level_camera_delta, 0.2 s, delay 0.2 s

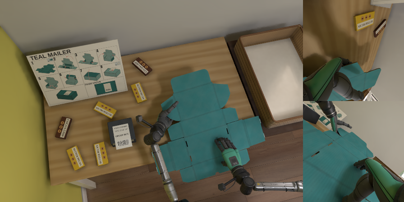R 335 1314 255, -13 89 43, -27 -45 85, 96, tips 15 -9 123, 21 106 124, 4 106 125, -13 107 122, -28 104 102. L 109 1216 471, 67 -19 72, 11 -93 -35, 80, tips 15 1 125, 21 -95 126, 4 -95 125, -12 -95 122, -28 -95 107. Base. Camera 2121, 0 93 37, 100 0 0

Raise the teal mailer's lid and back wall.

R499496501483500496500t499501500i500500500m500500500r500500500l500500500 L502494494509499503501t500500500i500499500m500500500r500500500l500500500 B500500500
